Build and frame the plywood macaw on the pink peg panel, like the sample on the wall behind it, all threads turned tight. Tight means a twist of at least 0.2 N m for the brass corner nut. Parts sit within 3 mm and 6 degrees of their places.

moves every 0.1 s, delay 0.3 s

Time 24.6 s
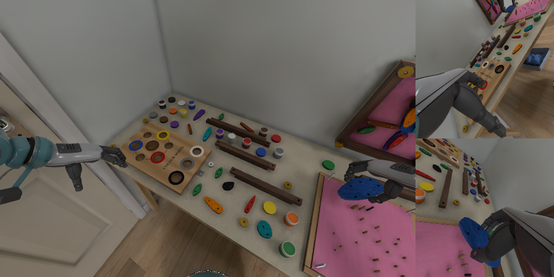C549 R611613303501600501455500590054t515513625i524581626m506581625e611595220 L429604310500600500424500436096t515512623i523394624m506394625e367544240 E500549

R510506474499467500500e521475492
R510512476499470500500e521472491
R506518484500479500500e512482494
R503521492500489500500
R501515497500496500500
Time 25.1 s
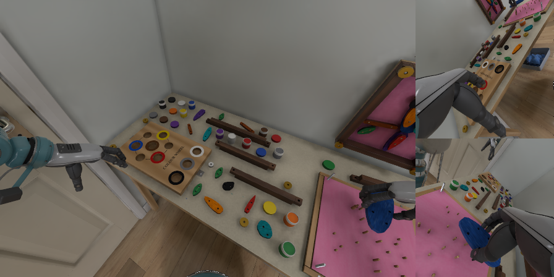C549 R616614289500600501412500547053t515513625i524581626m506581625e619586216 L429604310500600500423500436096t515512623i523394624m506394625e367544240 E500549

R500508500
R500503500
hold
hold
hold
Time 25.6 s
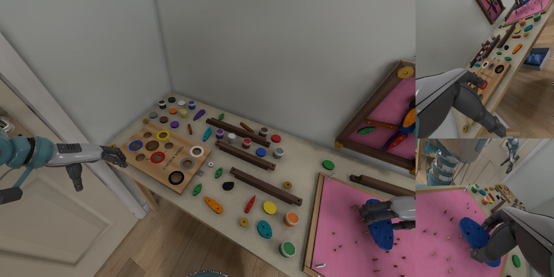C549 R617622284499600501404499528053t515513625i524581626m506581625e622582215 L429604310500600500424500436096t515512623i523394624m506394625e367545240 E500549

R498501499499499499500
R497503498t499504500
R498504499
R499506499
R500507500
R500508500
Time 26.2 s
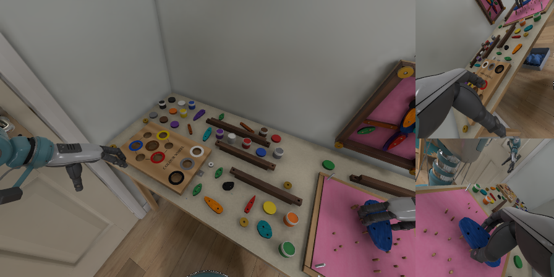C549 R617623284500600500404501527054t515513625i524581626m506581625e621582215 L429604310500600500424500436096t515512623i523394624m506394625e367545240 E500549

R500505500
R500502500
hold
hold
R500504500
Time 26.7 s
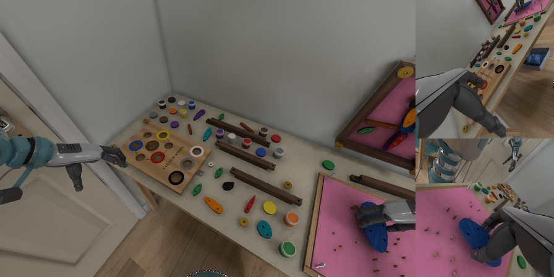C549 R617626284500600500404500527054t514513625i524581626m506581625e621583214 L429604310500600500423500436096t515512623i523394624m506394625e367545240 E500549

R500508500t501505500
R500510500
R500509500
R500507500
R500505500
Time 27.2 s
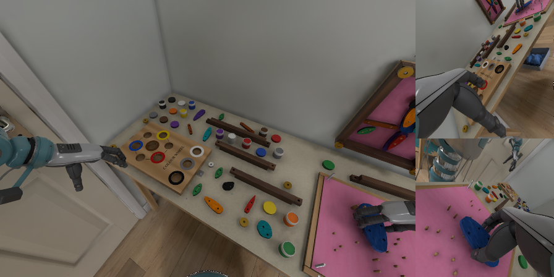C549 R617628284500600500404500527054t514513625i524581626m506581625e620584214 L429604310500600500424500436096t515512623i523394624m506394625e367545240 E500549

hold
hold
Rt501503500i500498500m500499500
Rt500501500i500499500
Rt500499500i500501500m500501500
